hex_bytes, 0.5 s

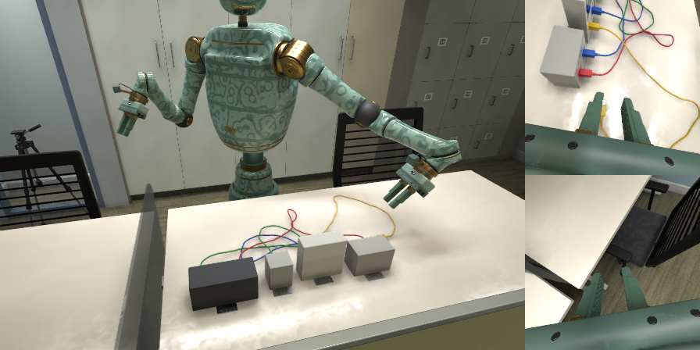R -529 411 1095, -39 77 -51, -80 -1 60, 27. L 403 537 807, -64 76 -9, -13 1 99, 26. Base. Camera 685, 0 48 88, 100 0 0

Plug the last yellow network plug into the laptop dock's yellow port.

800800800800800800C02800800800800800800C266A996B7F9
